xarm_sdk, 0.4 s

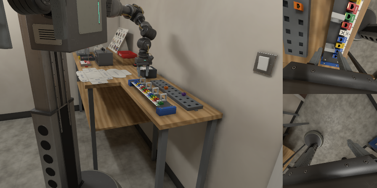R 329 -560 448, 0 0 -100, 0 -100 0, 110. L 271 453 103, 0 0 -100, -82 -58 0, 49. Base. Camera 558 -823 479, -21 91 -37, 97 24 3
right.set_servo_cartesian([328.7, -559.8, 447.5, -180.0, 0.0, 0.0])
right.set_gripper_position(850)
left.set_servo_cartesian([270.5, 453.1, 103.0, -179.9, -0.2, -54.7])
left.set_gripper_position(379)
base.move(0.0, 0.0, 0.0)

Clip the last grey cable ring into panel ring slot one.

right.set_servo_cartesian([328.8, -560.1, 447.4, -180.0, 0.0, 0.0])
left.set_servo_cartesian([270.5, 453.5, 150.4, -179.9, -0.1, -54.6])
base.move(-0.1, 0.0, 0.0)
